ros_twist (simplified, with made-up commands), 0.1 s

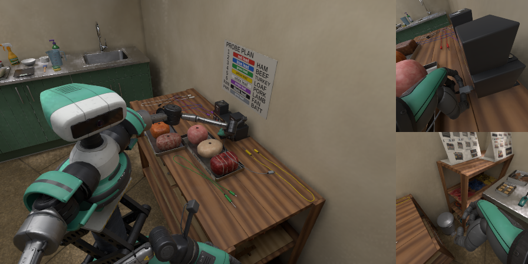R 538 -213 239, 18 56 -81, 94 -35 -3, 11, tips 18 28 106, 18 66 107, 6 44 74, -10 40 66, -21 39 60. L 486 628 21, 25 25 -94, 70 -71 -1, 4, tips 19 -33 106, 22 -60 109, 6 -45 62, -10 -43 56, -22 -41 51. Base. Camera 541 -567 905, -17 80 -57, 98 21 0

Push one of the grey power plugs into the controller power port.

right_twist: {linear: {x: 0.000, y: 0.000, z: 0.000}, angular: {x: 0.00, y: 0.00, z: 0.00}}
right_gripper: {position: 0.011}
right_thumb: {thumb_x: 0.000, thumb_y: 0.000, thumb_z: 0.000}
right_index: {index_x: 0.000, index_y: 0.000, index_z: 0.000}
right_middle: {middle_x: 0.000, middle_y: 0.000, middle_z: 0.000}
right_ring: {ring_x: 0.000, ring_y: 0.000, ring_z: 0.000}
right_little: {little_x: 0.000, little_y: 0.000, little_z: 0.000}
left_twist: {linear: {x: 0.015, y: 0.012, z: 0.003}, angular: {x: 0.00, y: 0.00, z: 0.00}}
left_gripper: {position: 0.000}
left_thumb: {thumb_x: 0.000, thumb_y: 0.000, thumb_z: 0.000}
left_index: {index_x: 0.000, index_y: 0.000, index_z: 0.000}
left_middle: {middle_x: 0.000, middle_y: 0.000, middle_z: 0.000}
left_ring: {ring_x: 0.000, ring_y: 0.000, ring_z: 0.000}
left_little: {little_x: 0.000, little_y: 0.000, little_z: 0.000}
cmd_vel: {linear: {x: 0.000, y: 0.000}, angular: {z: 0.00}}
